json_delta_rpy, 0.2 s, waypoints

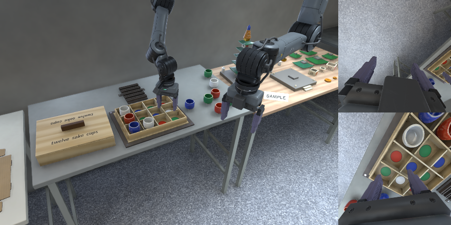R 306 -181 94, 0 0 -100, 34 -94 0, 66. L 414 207 268, 0 0 -100, 0 -100 0, 94. Base. Camera 1028 411 770, -62 -50 -61, -62 78 0

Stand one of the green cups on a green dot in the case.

{"right": {"position": {"x": -96.8, "y": 25.0, "z": 0.0}, "rotation": {"roll": 0.2, "pitch": 0.1, "yaw": 0.3}}, "left": {"position": {"x": -0.7, "y": -0.1, "z": 0.2}}, "base": {"forward": -0.3, "left": -0.3, "turn_left": 0.0}}
